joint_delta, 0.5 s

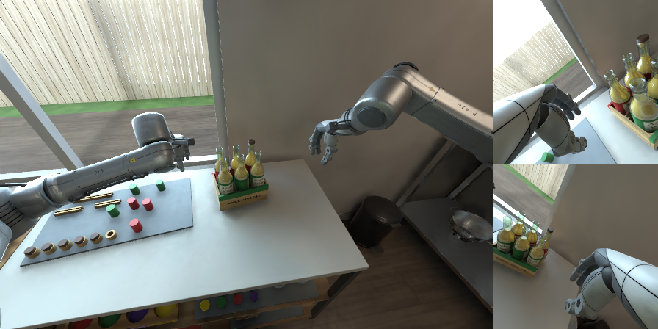R joints 60 66 -37 110 -114 82 -138, 604 -220 1132, 0 1 -100, 98 18 0, 35, tips 14 25 134, 26 76 136, 7 77 135, -11 44 71. L joints 51 57 -50 120 38 -86 73, 665 237 1049, 5 0 -100, -99 -12 -5, 42, tips 14 -22 134, 26 -80 136, 7 -80 136, -11 -43 71. Torso joints 780. Base. Camera 141 1 1488, 76 1 -65, 1 -100 0

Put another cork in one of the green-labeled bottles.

R502500500499501502499501t500500500m500501500r500500500 L352627542561466568546499t499500500r500500500 T498 B500500500
